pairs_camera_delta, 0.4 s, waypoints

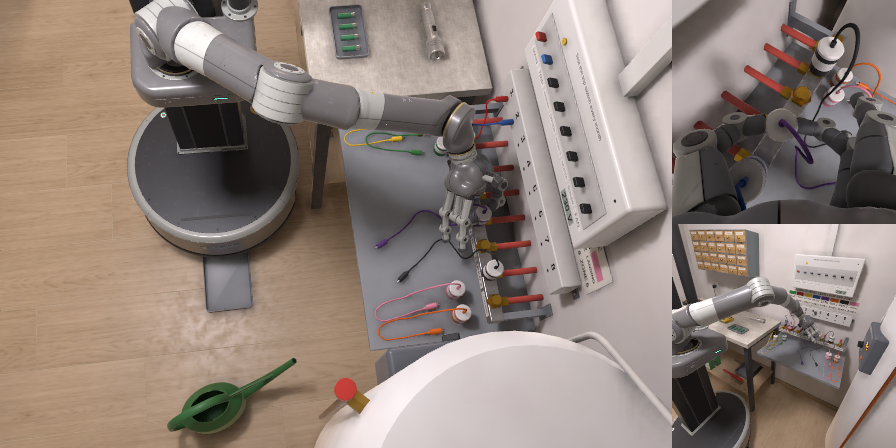R 352 -15 1562, 36 76 54, -79 55 -26, 32, tips 0 -32 157, 30 95 177, 0 23 158, -30 94 176. Base. Camera 1597, 6 -31 -95

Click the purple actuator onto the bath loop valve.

position x=-1 y=-2 z=-3 rotation rx=+0.2 ry=-0.6 rz=+0.2 grip=-15 thumb thumb_x=+0 thumb_y=+22 thumb_z=-9 index index_x=+0 index_y=+1 index_z=+0 middle middle_x=+0 middle_y=-33 middle_z=-18 ring ring_x=+0 ring_y=+0 ring_z=+0 | base forward=+0 left=+0 turn_left=+0.0
